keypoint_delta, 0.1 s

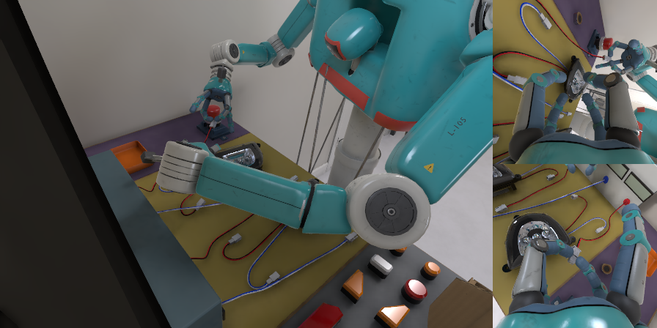R -80 416 702, -12 64 -76, -80 39 46, 9, tips 0 -12 111, 82 0 118, 0 11 110, -85 0 117. L -91 408 512, -1 58 81, -63 -64 45, 38, tips 0 26 123, 26 0 123, 0 -26 123, -26 0 123. Base. Camera 1403, 2 63 78, 100 -3 0

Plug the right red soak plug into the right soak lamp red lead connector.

R511495496480530530496520526t500502498i500500500m500496497r500500500 L485489508521535485512532458t500500500i500500501m500500500r501500500 B500500500
